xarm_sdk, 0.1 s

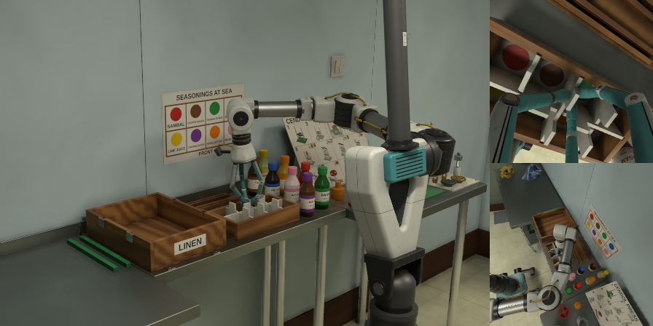R 604 -9 888, 2 -13 -99, 5 -99 13, 10, tips 0 -6 199, 11 8 199, -12 8 199. Base. Camera -880 1228 1555, 74 -61 -27, -64 -77 1
arm.set_servo_cartesian([604.3, -9.3, 888.2, 172.7, -0.7, 2.8])
arm.set_gripper_position(47)
arm.move_thumb(0.0, -6.2, 198.7)
arm.move_index(11.2, 7.7, 199.2)
arm.move_middle(-11.6, 7.6, 199.4)
base.move(0.0, 0.0, 0.0)

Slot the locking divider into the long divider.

arm.set_servo_cartesian([604.8, -9.1, 888.1, 172.7, -0.7, 2.9])
arm.set_gripper_position(89)
arm.move_thumb(0.0, -10.2, 197.7)
arm.move_index(16.7, 11.2, 199.2)
arm.move_middle(-17.1, 11.1, 199.4)
